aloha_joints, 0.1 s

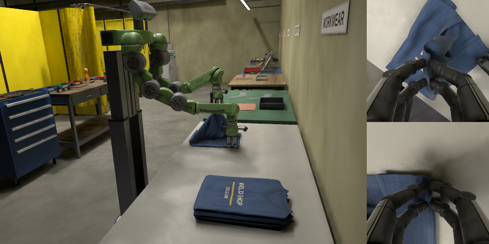R joints -15 26 24 36 161 99 -105, 594 -6 819, 1 21 -98, -2 -98 -21, 0, tips 19 -7 146, 18 9 146, -18 9 146, -18 -7 146. L joints -4 -22 80 58 112 158 -112, 469 173 990, 0 0 -100, 68 -73 0, 0, tips 17 7 148, 18 -10 148, -18 -7 148, -18 10 148. Torso joints 768. Base. Camera 764 -1614 1448, -27 92 -28, 96 27 -5
[-0.064, -0.386, 1.397, 1.017, 1.947, 2.753, -1.951, 0.00, 0.017, 0.007, 0.148, 0.018, -0.010, 0.148, -0.018, -0.007, 0.148, -0.018, 0.010, 0.148, -0.266, 0.459, 0.413, 0.630, 2.811, 1.731, -1.839, 0.00, 0.019, -0.007, 0.146, 0.018, 0.009, 0.146, -0.018, 0.009, 0.146, -0.018, -0.007, 0.146, 0.768, 0.000, 0.000, 0.000]

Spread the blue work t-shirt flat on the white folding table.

[-0.064, -0.417, 1.462, 0.958, 2.011, 2.680, -1.885, 0.00, 0.019, -0.022, 0.130, 0.018, 0.031, 0.121, -0.018, 0.032, 0.121, -0.018, -0.029, 0.122, -0.274, 0.473, 0.390, 0.663, 2.774, 1.776, -1.835, 0.31, 0.019, -0.030, 0.146, 0.018, 0.029, 0.146, -0.018, 0.029, 0.146, -0.018, -0.030, 0.146, 0.768, 0.000, 0.000, 0.000]
